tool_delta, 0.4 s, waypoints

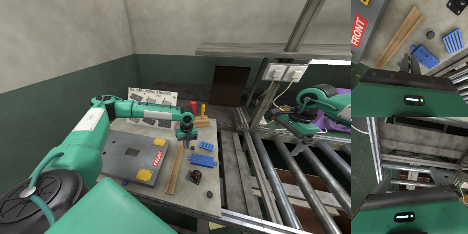R 449 380 339, 1 100 0, -8 0 100, 110. L 60 536 443, 4 99 -10, 96 -1 28, 8. Base. Camera 645, 0 59 81, 100 1 0

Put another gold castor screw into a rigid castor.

R500500500500500500500 L586384456501500500492 B500500500
